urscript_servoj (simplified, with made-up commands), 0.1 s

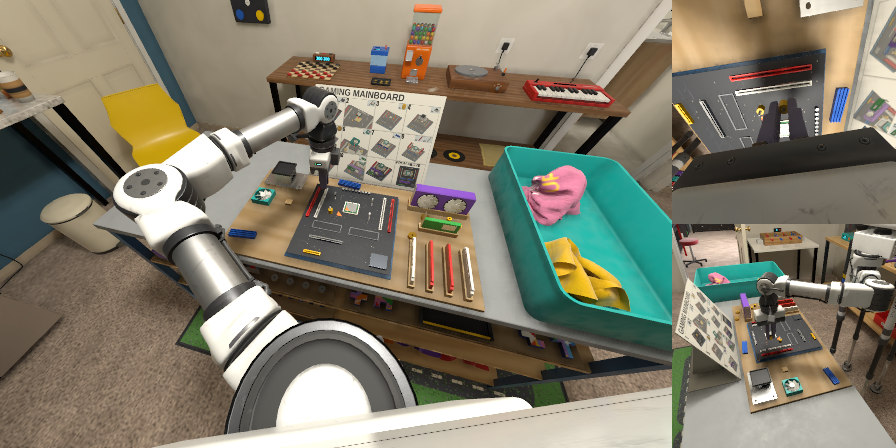R joints -45 100 87 95 80 92 55, 771 -33 925, 0 0 -100, 96 -27 0, 12. Torso joints 583. Base. Camera 246 -9 1369, 63 -7 -77, -11 -99 0
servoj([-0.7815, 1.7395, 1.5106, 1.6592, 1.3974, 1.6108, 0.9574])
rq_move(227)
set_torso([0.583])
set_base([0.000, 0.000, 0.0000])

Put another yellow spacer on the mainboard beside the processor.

servoj([-0.7228, 1.7277, 1.5309, 1.6552, 1.4102, 1.5886, 0.9072])
rq_move(255)
set_base([0.000, 0.000, -0.0001])
